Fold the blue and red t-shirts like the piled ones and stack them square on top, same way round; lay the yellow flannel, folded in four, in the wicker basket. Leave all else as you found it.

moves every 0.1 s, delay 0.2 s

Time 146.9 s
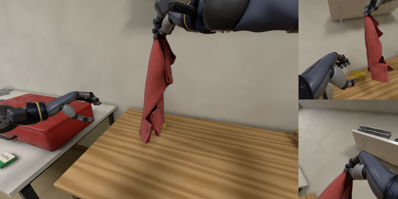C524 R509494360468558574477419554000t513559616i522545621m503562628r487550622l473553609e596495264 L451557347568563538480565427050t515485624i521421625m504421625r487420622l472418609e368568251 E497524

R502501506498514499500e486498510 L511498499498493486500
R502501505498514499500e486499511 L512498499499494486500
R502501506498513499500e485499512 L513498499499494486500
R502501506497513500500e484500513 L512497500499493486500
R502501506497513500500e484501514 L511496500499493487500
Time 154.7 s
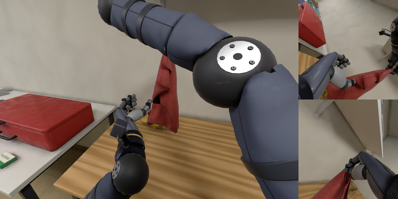C524 R519499377553574541559433544000t513559616i522545621m504563628r487550622l473553609e531511292 L494544344551474582585500448049t515485624i521421625m504421625r487421622l472419609e444621287 E497524

L493492515498516502500t500500501i500501500r500502500l500502500e465487503
L495492515498516502500t500494499i500503500e470487501
L497492515498516502500t500502500i499500500r500502500l500502500e472486500
L499493515499515502500t500502500m500501500e474485501
L501493515499515502500t500502500i500499500m500499500r500502500l500502500
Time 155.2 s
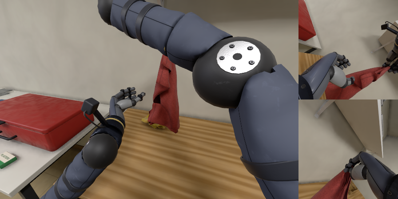C524 R519499377553574541559433545000t513559616i522545621m504563628r487550622l473553609e531511292 L491540351572478566567500426039t515478624i521426625m504425625r487424622l472422609e425614289 E497524

L503493515498515503500t500501500i501500500m500502500
L505492515498516503500t500501500m500500501
L507493515499516502500t500495500i500503500m500502500
L509494515499515502500t500499500i500501500m500502500r500501500l501501500
L512494515499515503500t500494499i499503500m500503499
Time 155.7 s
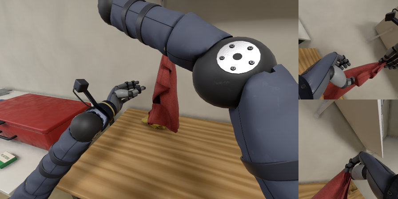C524 R519499377553574541559433545000t513559616i522545621m504563628r487550622l473553609e531511292 L493536358589482543544500410039t515479624i521426625m504426625r487426622l472424609e413604291 E497524

L515494515500515502500t500502500i499500500m500501500
L513495512500512502500i500499500e492474507
L510497509500508501500i500499500e494479505
L505499505500504501500e498489503
hold
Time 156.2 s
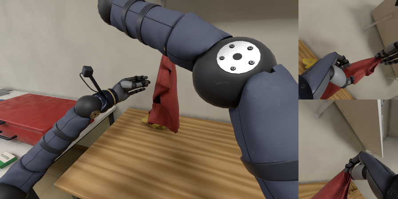C524 R519499377553574541559433545000t513559616i522545621m504563628r487550622l473553609e531511292 L499533365597485518518500402035t515477624i521428625m504428625r487427622l473425609e407591294 E497524

hold
hold
hold
hold
hold
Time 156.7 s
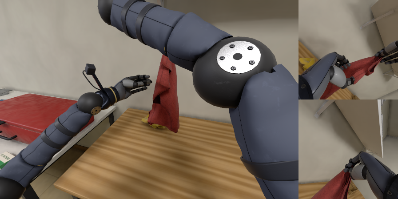C524 R519499377553574541559433545000t513559616i522545621m504563628r487550622l473553609e531511292 L500533366598486515515500401036t515478624i521428625m504428625r487427622l473425609e407588295 E497524

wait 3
L504499500
L507499501
L511499501
L513500501
L514500500
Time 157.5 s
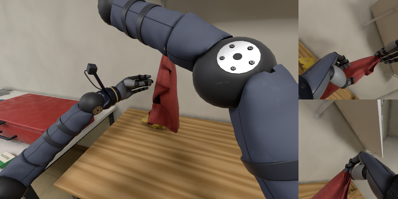C524 R519499377553574541559433545000t513559616i522545621m504563628r487550622l473553609e531511292 L502533366598486514515500401036t515479624i521428625m504428625r487427622l473425609e408589296 E497524

L514500499
L514499498
L514499497
L511500497
L508500497
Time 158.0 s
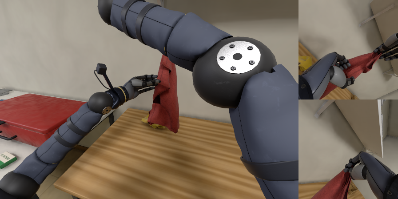C524 R519499377553574541559433545000t513559616i522545621m504563628r487550622l473553609e531511292 L509533366598486514515500401036t515479624i521428625m504428625r487427622l473425609e414590299 E497524

hold
L501500499
hold
Lt500499500m500501500r500506500l500506500
Lt501489498i500505499m500503499
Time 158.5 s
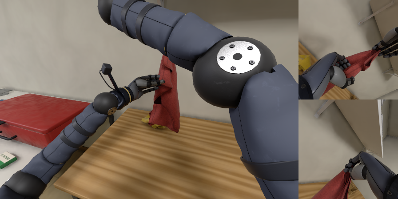C524 R519499377553574541559433545000t513559616i522545621m504563628r487550622l473553609e531511292 L512533366598486515515500401036t515479624i521428625m504428625r487427622l473425609e417591300 E497524

Lt500498500i500503500m500503500r500503500l500501500
Lt501491498i500504499m500503499r500502500l500502500
Lt502479493i500511497m500507498r500502500l500503500
Lt500498500i500501500m500501500
Lt500491498i500506499m500504499r500503500l500503500
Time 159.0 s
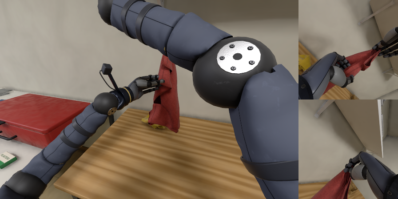C524 R519499377553574541559433545000t513559616i522545621m504563628r487550622l473553609e531511292 L512533366598486515515500401027t516473623i521431625m504431625r487432622l473429610e418591300 E497524

Lt498515504i500494502m500497501r500497500l500497500
Lt499508503m500498501r500502500l500502500
Lt500494499i500503500m500502500r500503500
Lt503473490i500514496m500508498r500504500
Lt505463482i500520493m500511496r500502500l500502500
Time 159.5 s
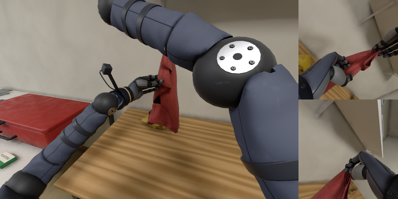C524 R519499377553574541559433545000t513559616i522545621m504563628r487550622l473553609e531511292 L512533366598486515515500401022t515470623i521433625m504433625r487433622l473432610e418591300 E497524

Lt499507503i500497501m500499501
Lt500500501i499503500m500499501r500503500l500503500
Lt502489495i499511497m500502500l500503500
Lt504474486i499517494m500509497r500503500l500503500
Lt504474485i499517493r500502500l500503500
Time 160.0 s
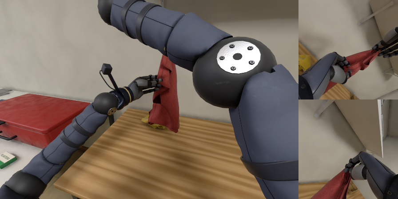C524 R519499377553574541559433545000t513559616i522545621m504563628r487550622l473553609e531511292 L512533366598486515515500401004t516457621i521439624m504438624r487438622l472436610e418591300 E497524

Lm501506498r500502500
Lt505475485i500520492m501506498r500503500l500502500
Ll500502500
Lt505475485m500507498
Lt504476486i496519492m500508497r500502500l500502500
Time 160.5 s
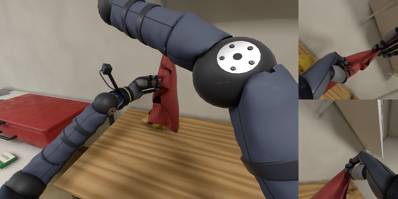C524 R519499377553574541559433545000t513559616i522545621m504563628r487550622l473553609e531511292 L512533366598486515515500401000t515452619i522441624m504442623r487443622l472441610e418591300 E497524

hold
Li496520492m501509497l500502500
Lt506477486m501509496r500501500
Lt507476486i500522491
Lt508476485m501510495r500501500
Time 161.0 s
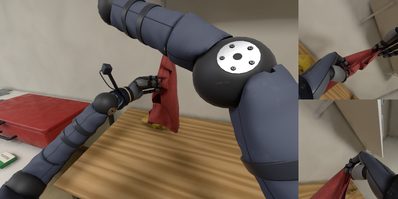C524 R519499377553574541559433545000t513559616i522545621m504563628r487550622l473553609e531511292 L512533366598486515515500401000t512449619i519440625m503442624r487445622l472443610e417591300 E497524

Li502523490r500501500l500501500
Lt508475485
hold
hold
Lm502511495r500501500
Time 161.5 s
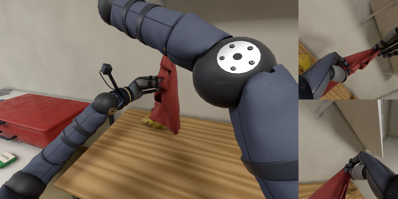C524 R519499377553574541559433545000t513559616i522545621m504563628r487550622l473553609e531511292 L512533366598486515515500401000t512449619i519440625m503442625r487446622l472445610e417591300 E497524

hold
hold
hold
hold
hold
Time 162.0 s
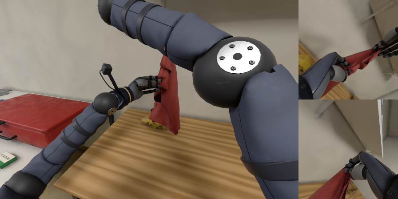C524 R519499377553574541559433545000t513559616i522545621m504563628r487550622l473553609e531511292 L512533366598486515515500401000t513449619i519440625m503441625r487447622l472445610e418591300 E497524

hold
hold
hold
R500500499500496500500 L499499499501500501500
R501501498500492500500e531490503 L497499499502501502500
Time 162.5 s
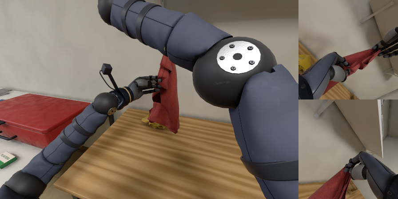C524 R519499377553574541559433545000t513559616i522545621m504563628r487550622l473553609e531511292 L512533366598486515515500401000t513449619i519440625m503441625r487447622l472445610e418591300 E497524

R502500496501487500500 L496498498503501504500
R502501495502484500500 L495498498503501505500
R502501494502482500500 L495496498504501506500
R501502494502482500500 L494496498504501506500
R501502495501482501500 L493495498504501506500e486484498
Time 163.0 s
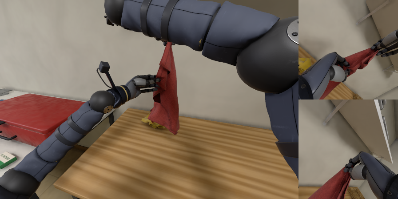C524 R519500376544572553548431554000t513559616i522545621m504563628r487550622l473553609e547506293 L510532365599492513513505401000t513449619i519440625m503441625r487447622l472445610e414588299 E497524

R501503496501483501500 L493495498504501506500e485483497
R502504496501483501500e538506501 L493494498505501506500
R502504495501483501500e537511504 L493494498505501506500
R502504495500483502500 L493494498505501506500
R502504496501484502500 L493493498505501507500
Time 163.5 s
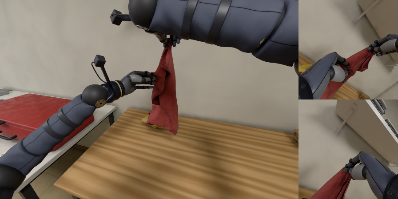C524 R519501374524571566529430565000t514560616i522545621m504563628r487550622l473553609e569505293 L507530364599502511510515402000t513449619i519440625m503441625r487447622l472445610e407580298 E497524

R502504496501484502500 L492493498505501507500
R502504495500484501500 L491492498505501507500
R503504495500484502500 L490492498506502507500
R503505496500484503500 L489491497506502507500
R503505496500483503500 L489490497506501507500
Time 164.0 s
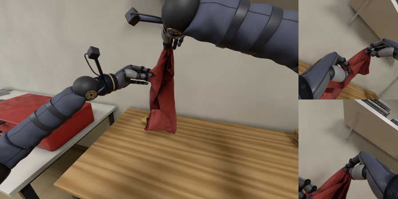C524 R519503372501571571510430570000t514560616i522545621m503562628r487550622l473553609e587511293 L503526363599513509506525403000t513449619i519440625m503441625r487447622l472445610e402572296 E497524

R503506496500483503500e528516495 L488488497506501507500
R504506495500483504500 L488488497506502508500
R504507495500483504500 L487487496506502508500
R504507496500482504500 L488486497506501508500
R504507497499482504500 L488485498506501509500
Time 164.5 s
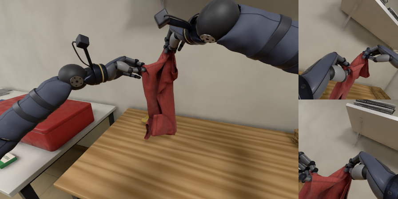C524 R519507369475570567492429570000t514560616i522545621m503562628r487550622l473553609e602520292 L496521361596526508499536407000t513449619i519440625m503441625r487447622l472445610e398565294 E497524

R503508496498483504500 L489484497507502509500
R502509495498483504500 L491483497507502509500
R501509495499483505500 L493483498507501510500
R501510496499483505500e512516497 L495483498507501510500e503481500
R500511496498483504500 L497482499508501510500
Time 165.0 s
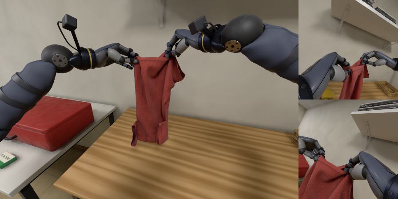C524 R520511366451568554475430567000t514560616i522545621m503562628r487550622l473553609e613531290 L490513360591541510489546412000t513449619i519440625m503441625r487447622l472445610e397559293 E497524

R497512496497483503500 L499481499508502511500
R492515495498483503500 L500479499508502512500
R488517496498484504500 L501478499509502512500
R488516496498487503500 L501482500508501510500
R491511497498491502500 L500487499506501507500
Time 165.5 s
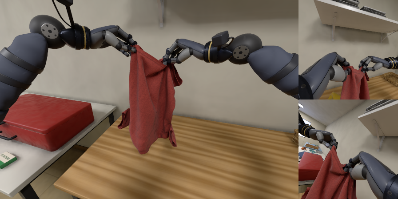C524 R517518363432566533460430559000t514560616i522546621m503562627r487550622l473553609e616541291 L489504359581557514476554419000t513449619i519440625m503441625r487447622l472445610e401549295 E497524

R495505498499495501500 L499492499
hold
L500499499500500500500
R500501500
hold
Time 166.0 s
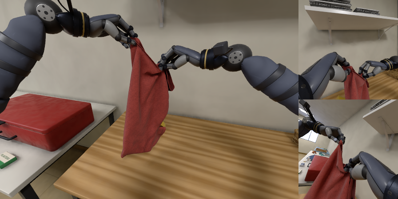C524 R514522362427564524456430555000t514560616i522546621m503562627r487550622l473553609e615547295 L489500359576563517470557424000t513449619i519440625m503441625r487447622l472445610e405543296 E497524

hold
L499499500
hold
hold
hold
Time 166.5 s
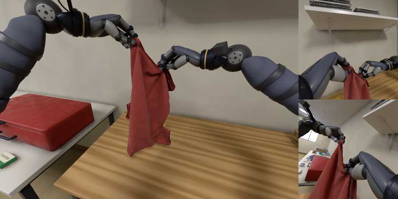C524 R514522362427564523456430556000t514560616i522546621m503562627r487550622l473553609e614547295 L489500359576563517470557424000t513449619i519440625m503441625r487447622l472445610e405543296 E497524

hold
hold
hold
R500500500499500500500t505512493i498491496m501484493r500501500
R500500500498501499500t502497501i499500499m501490495r500505500l500505500
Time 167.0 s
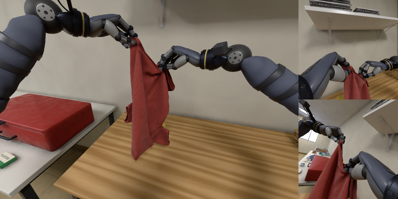C524 R514522362427564523456430556000t514560616i522546621m503562627r487550622l473553609e614547295 L489500359576563517470557424000t513449619i519440625m503441625r487447622l472445610e405543296 E497524

R500499500497501497500t501479507i499510502m501497497r500508500
R500498500496500497500t500475508i498512503m501498498r500508500l499508500
R499498500496500497500t501465509i498519504m501504498r500509500l500508500
R500499500496499496500t503465510i500519505m501501498r500505500
R501498499496499496500t505459506i498525503m501508498r500509500l500509500
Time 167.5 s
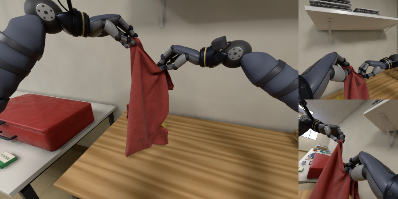C524 R514522362430568520454434560000t513554617i521548621m503562627r487559622l472559609e613545295 L489500359576563517470557424000t513449619i519440625m503441625r487447622l472445610e405543296 E497524

R503497498495499496500t501492501i500505500m500503500r500504500l500505500
R507497495495498495500t499498499i500506500m500509501r500510500l500511500
R510496493495498496500t499506499i501499500m500504501r500505500l500506500
R512497493496498498500t499500499i500503500m500506500r500507500l500507500
R513499493497499499500e506498494
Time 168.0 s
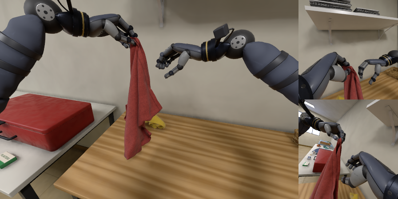C524 R516521360435575512447444563036t516520625i521572626m504570625r487570622l472572609e611542296 L489499359576563517470557424000t513449619i519440625m503441625r487447622l472445610e405543295 E497524

R513501494497501502500e510501491
R512503493496503505500m500501500e513505489
R513506493495505507500e516508487
R514507493495506508500
R515508494495508510500
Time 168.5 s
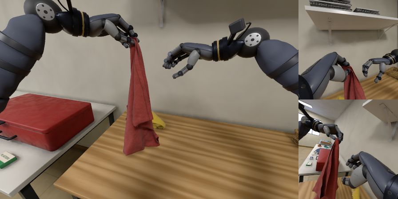C524 R522521357433573508450447568040t515519624i521574626m504574625r487575622l472577609e616542292 L489499359576563517470557424000t513449619i519440625m503441625r487447622l472445610e405542296 E497524

R514509494494510511500
R514511493494511512500
R513512493494511512500
R513513493493511512500
R512512493493512512500
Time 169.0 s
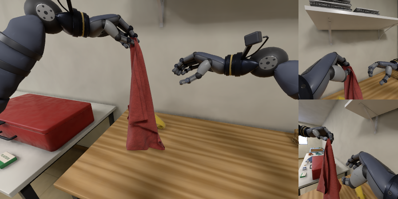C524 R530526354421560514474447581040t515519624i521574626m504574625r487575622l472577609e626548282 L489500359576563517470557424000t513449619i519440625m503441625r487447622l472445610e405543295 E497524

R510513494494512512500
R508513495494510512500
R506514496494509511500
R505514496494509510500
R505514496494509510500
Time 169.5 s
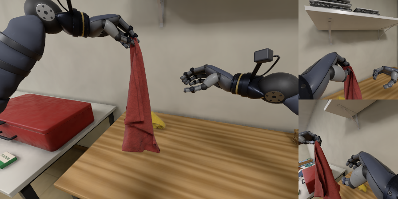C524 R535533351414544525503454589040t515519624i521574626m504574625r487575622l472577609e633552271 L489500359576563517470557424000t513449619i519440625m503441625r487447622l472445610e405543296 E497524

R504515496494508510500
R503517496495508510500 Li500524490
R503518496495509510500
R503519496494509510500
R502520496494509510500 Lt506475484m501512495l500501500
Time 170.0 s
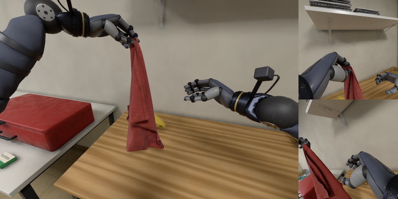C524 R537541350412531535524466591040t515519624i521574626m504574625r487575622l472577609e636557266 L489500359576563517470557424000t514449619i522441626m503441625r487447622l472445610e405543296 E497524

R501521495495509510500e501506498
R501522495495509510500 Lr500501500
R501522495495508510500 Lm501512494
R500524496494508511500
R499525496494509511500
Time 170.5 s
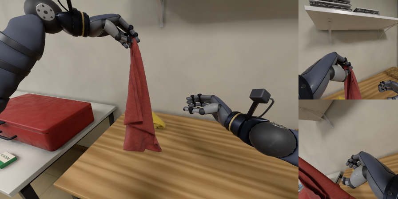C524 R538551348414519547544482588040t515519624i521574626m504574625r487575622l472577609e637561265 L489499359576563517470557424000t515449619i524442625m504442625r487448622l472446610e405543296 E497524

R498524496495509510500
R498520496496507508500
R499514497497505505500
R500507499498502503500
hold
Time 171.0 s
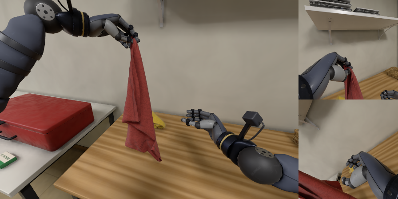C524 R538563346419509558558499581040t515519624i521574626m504574625r487575622l472577609e635567268 L489499359576563517470557424000t515449619i524442625m504442625r487448622l472446610e405543295 E497524

R500500500500500500500
hold
hold
hold
hold
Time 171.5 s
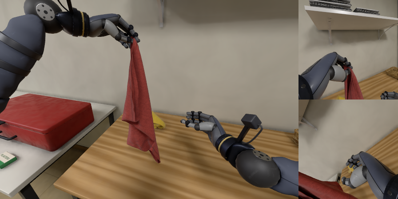C524 R538564346420508559559500581040t515519624i521574626m504574625r487575622l472577609e635568269 L489499359576563517470557424000t515449619i524442625m504442625r487448622l472446610e405543296 E497524

hold
hold
hold
hold
hold
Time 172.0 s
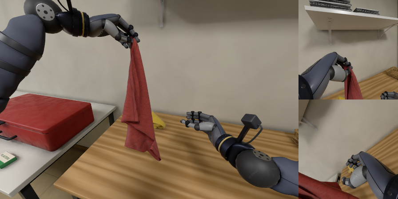C524 R538564346420508559559500581040t515519624i521574626m504574625r487575622l472577609e635568269 L489499359576563517470557424000t515449619i524442625m504442625r487448622l472446610e405543296 E497524

hold
hold
hold
hold
hold
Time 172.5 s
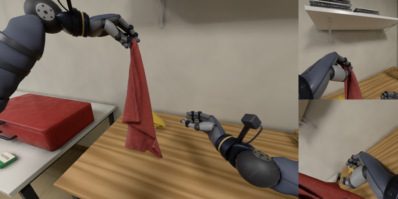C524 R538564346420508559559500581040t515519624i521574626m504574625r487575622l472577609e635568269 L489499359576563517470557424000t515449619i524442625m504442625r487448622l472446610e405543296 E497524

hold
hold
hold
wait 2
R491498499499497498500i500501500m500501500l500501500
R481496500498493496500t500499500i500502500m500502500r500501500
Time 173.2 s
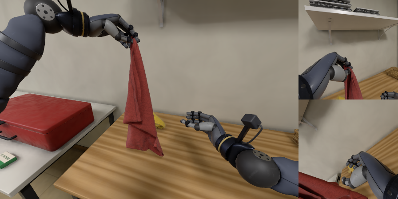C524 R538564346420508559559500581040t515519624i521574626m504574625r487575622l472577609e635568269 L489499359576563517470557424000t515449619i524442625m504442625r487448622l472446610e405543296 E497524

R471494500497489494500l500501500e490491519
R465494500496487492500t500498500r500502500l500501500e489487523
R464494500496487493500t500499500r500501500
R466495501497489494500
R468496501497490494500
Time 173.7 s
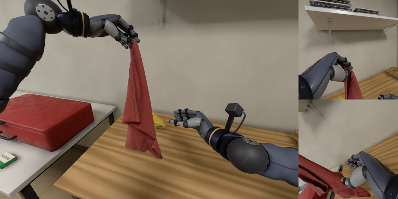C524 R525562345412519544545499589043t515518624i521576626m504576625r487576622l472578609e631565277 L489500359576563517470557424000t515449619i524442625m504442625r487448622l472446610e405543296 E497524

R469498501498491495500
R471499501498492496500e482491521
R472500501499493497500e484492519
R475501501499495497500
R478501501500497498500
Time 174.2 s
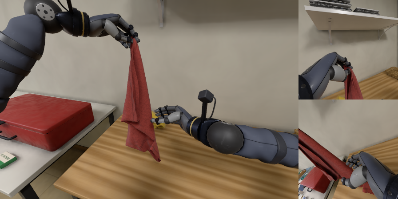C524 R508561345408529528529500596043t515518624i521576626m504576625r487577622l472578609e622560289 L489499359576563517470557424000t515449619i524442625m504442625r487448622l472446610e405543296 E497524

R480501500
R482502499
R484502499
R486501499
R490501499e491497507
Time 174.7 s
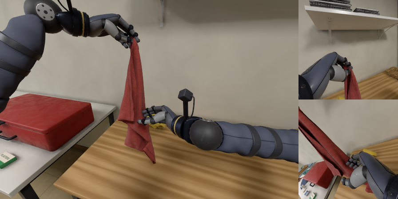C524 R496562345408531524525500597043t515518624i521576626m504576625r487577622l472578609e613559298 L489499359576563517470557424000t515449619i524442625m504442625r487448622l472446610e405543295 E497524

R494501500
hold
hold
hold
hold
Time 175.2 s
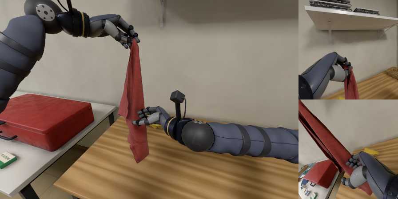C524 R492563345408531524525500597043t515518624i521576626m504576625r487577622l472578609e609559302 L489500359576563517470557424000t515449619i524442625m504442625r487448622l472446610e405543296 E497524

hold
hold
hold
hold
hold
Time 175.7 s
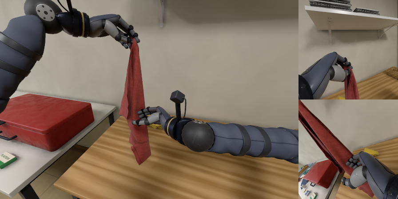C524 R493563345408531524525500597043t515518624i521576626m504576625r487577622l472578609e609559302 L489500359576563517470557424000t515449619i524442625m504442625r487448622l472446610e405543296 E497524

hold
hold
hold
hold
hold
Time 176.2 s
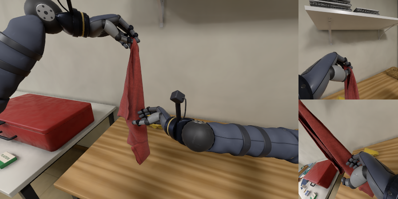C524 R493563345408531524525500597043t515518624i521576626m504576625r487577622l472578609e609559302 L489500359576563517470557424000t515449619i524442625m504442625r487448622l472446610e405543296 E497524

hold
hold
hold
hold
hold
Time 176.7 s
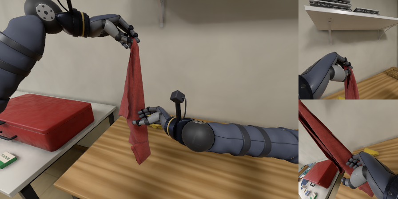C524 R493563345408531524525500597043t515518624i521576626m504576625r487577622l472578609e609559302 L489500359576563517470557424000t515449619i524442625m504442625r487448622l472446610e405543296 E497524

hold
hold
hold
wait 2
R499499499498502500500
R499498499497504501500t500501500i500499500r500497500l500498500
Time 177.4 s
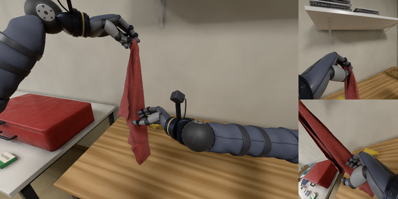C524 R493563345408531524525500597043t515518624i521576626m504576625r487577622l472578609e609559302 L489500359576563517470557424000t515449619i524442625m504442625r487448622l472446610e405543296 E497524

R499498498495506502500m500499500r500499500l500499500
R499498498494507502500m500501500r500498500l500498500
R498497499494508502500t500506500i500496500m500498500r500495500l501495500e486501509
R498497499494509502500t500502500i500498500m500497500r500499500l501499500e486505510
R499498499493509501500t500507499i500495499m500497500r500495500l500496500e484510511
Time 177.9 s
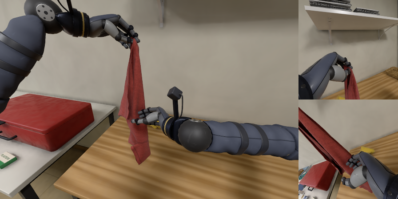C524 R492562344410531530534508594042t515519624i521575626m504576625r487575622l472576609e606558304 L489500359576563517470557424000t515449619i524442625m504442625r487448622l472446610e405543296 E497524

R499497499493508501500t500499500i500499500m500498500r500501500l500501500e482512511
R498497498494508502500t500499500e483509510
R498498498494508502500m500501500r500501500l500500499e479512510
R498497499494509502500t500504500i500497500m500499500r500495500l500495500e479511511
R499497499494508502500t500501500i500499499m500498500r500499500l500499500e479510509 Le499498499
